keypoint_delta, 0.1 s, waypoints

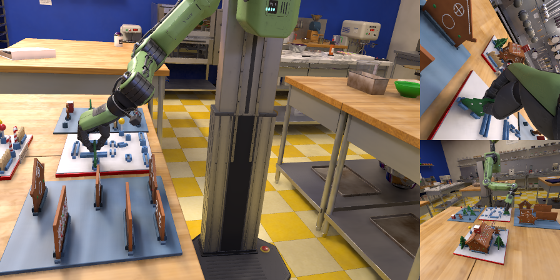R -294 398 907, -14 93 34, -97 -6 -22, 0, tips 14 38 124, 23 52 126, 6 54 125, -10 43 56. Base. Camera 471, 3 36 93, 100 -8 0

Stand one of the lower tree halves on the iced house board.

R500507502506500499497500497t503518493i498488495m499492496r500500500 B500500500
